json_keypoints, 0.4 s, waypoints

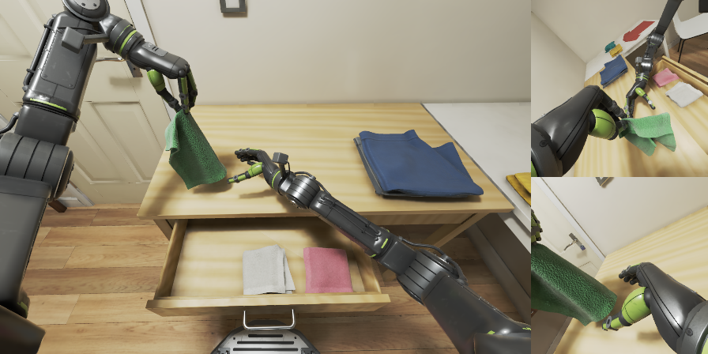R 541 87 889, 13 93 -34, 99 -13 3, 90, tips 15 -6 124, 21 99 125, 4 99 125, -13 100 122, -27 98 105. L 554 189 1070, -7 -14 -99, 0 99 -14, 0, tips 16 -36 124, 21 -51 126, 2 -48 126, -13 -47 122, -28 -49 109. Base. Head 0 49. Camera 102 1 1347, 66 0 -75, 0 -100 0
{"right": {"points": [524.7, -24.9, 930.1, 486.2, 94.1, 887.9, 594.9, 79.8, 891.1], "thumb": [15.3, -5.7, 124.4], "index": [20.8, 99.1, 125.3], "middle": [4.1, 98.9, 125.2], "ring": [-12.7, 99.9, 121.6], "little": [-27.3, 98.4, 105.4]}, "left": {"points": [562.7, 206.1, 1188.1, 554.1, 199.3, 1068.1, 554.2, 179.5, 1070.9], "thumb": [15.8, -35.6, 124.4], "index": [20.7, -50.7, 125.7], "middle": [2.0, -48.0, 125.5], "ring": [-12.6, -46.8, 121.7], "little": [-28.0, -49.0, 109.1]}, "base": [0.0, 0.0, 0.000], "head": [0.001, 0.852]}

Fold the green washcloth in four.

{"right": {"points": [507.3, 7.1, 916.2, 486.7, 131.8, 878.2, 592.4, 102.6, 883.4], "thumb": [15.4, -5.7, 124.4], "index": [20.7, 99.1, 125.3], "middle": [4.2, 99.2, 125.1], "ring": [-12.6, 100.1, 121.6], "little": [-27.5, 99.7, 105.2]}, "left": {"points": [562.7, 206.7, 1188.0, 554.1, 199.8, 1068.1, 554.2, 180.0, 1070.9], "thumb": [19.9, -72.7, 105.3], "index": [18.8, -27.7, 114.7], "middle": [5.0, -38.2, 119.7], "little": [-27.9, -48.9, 109.1]}, "base": [0.0, -0.2, 0.000], "head": [0.000, 0.852]}
